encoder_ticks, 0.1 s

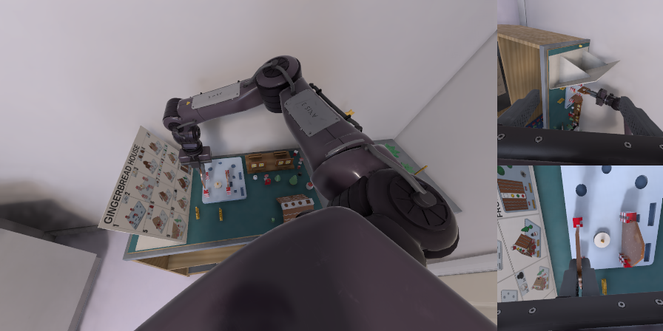R joints 97 23 -117 76 -68 12 -6, 556 -142 153, 0 0 -100, -50 -87 0, 4. L joints 105 146 -87 122 -72 48 138, 262 440 365, 66 -56 -50, 45 -23 86, 110. Torso joints 861. Base. Head -38 52. Camera 113 -44 715, 48 -38 -79, -61 -79 0
3150,2306,721,2914,1274,2180,1983,4,3244,3709,1063,3440,1229,2589,3613,110,861,0,0,2048,1617,2640

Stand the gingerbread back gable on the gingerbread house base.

3145,2305,719,2911,1277,2178,1982,0,3244,3709,1063,3440,1229,2589,3613,110,861,0,0,2048,1617,2640
